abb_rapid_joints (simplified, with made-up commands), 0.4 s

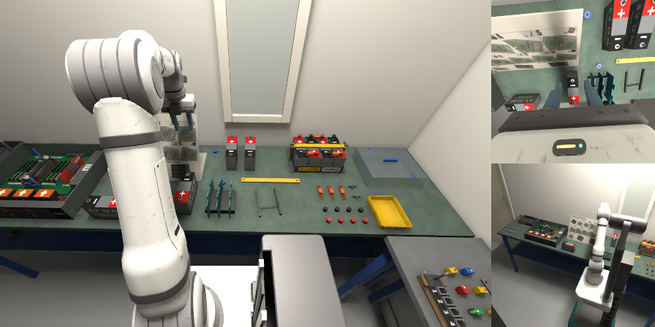R joints 80 27 86 0 68 9, 155 -561 286, 0 0 -100, -100 0 0, 42. Torso joints 555. Base. Head -90 46. Camera -76 70 737, 0 -70 -72, -100 0 0
MoveAbsJ [80.4,26.7,85.8,0.2,67.7,9.4], v10, fine, tool0;
g_MoveTo 42.2;
Set_torso [554.5];
Set_base [0.0,0.0,0.0];
Set_head [-89.9,45.8];

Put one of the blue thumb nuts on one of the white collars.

MoveAbsJ [87.6,37.3,67.9,0.2,75.1,2.8], v300, fine, tool0;
Set_base [0.1,0.0,0.0];
